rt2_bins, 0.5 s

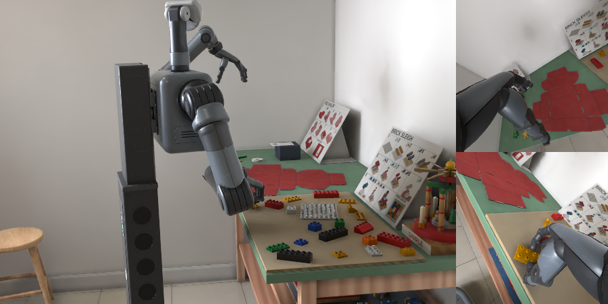R 304 58 15, 5 1 -100, 95 32 5, 15, tips 17 23 108, 26 65 109, 6 44 68, -13 41 61. L 363 486 447, 0 0 -100, -100 0 0, 96, tips 17 13 122, 29 -106 123, 6 -107 125, -18 -107 121. Base. Camera -284 -1769 629, 26 94 -21, 96 -27 -3

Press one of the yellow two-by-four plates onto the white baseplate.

0 162 110 154 128 128 95 223 128 128 128 128 128 128 128 128 128 128 128 128 128 128 128 128 128 128 0 128 128 128 128 128 128 128 128 128 128 128 128 128 128 128
